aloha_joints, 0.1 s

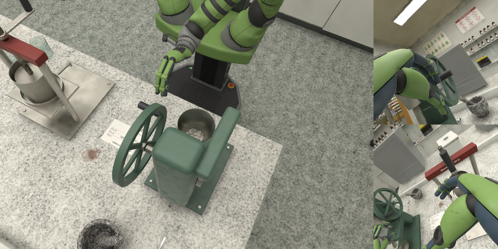R joints -19 -16 -22 111 20 39 24, 523 -267 462, 22 84 -49, 91 -36 -21, 118, tips 15 -28 141, 23 110 144, 6 110 144. L joints -36 22 -9 130 37 -71 -35, 656 95 304, 82 12 -56, -55 -6 -83, 52, tips 15 -8 146, 23 -75 144, 6 -74 144. Torso joints 503. Camera 1059 346 989, -43 -17 -89, -46 89 5
[-0.624, 0.387, -0.149, 2.267, 0.639, -1.235, -0.605, 0.44, 0.015, -0.008, 0.146, 0.023, -0.075, 0.144, 0.006, -0.074, 0.144, -0.329, -0.275, -0.392, 1.933, 0.350, 0.681, 0.422, 1.00, 0.015, -0.028, 0.141, 0.023, 0.110, 0.144, 0.006, 0.110, 0.144, 0.503]

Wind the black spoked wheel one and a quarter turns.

[-0.634, 0.489, -0.161, 2.109, 0.625, -1.335, -0.614, 0.44, 0.015, -0.007, 0.146, 0.023, -0.075, 0.144, 0.006, -0.074, 0.144, -0.330, -0.275, -0.392, 1.932, 0.351, 0.681, 0.421, 1.00, 0.015, -0.028, 0.141, 0.023, 0.110, 0.144, 0.006, 0.110, 0.144, 0.503]
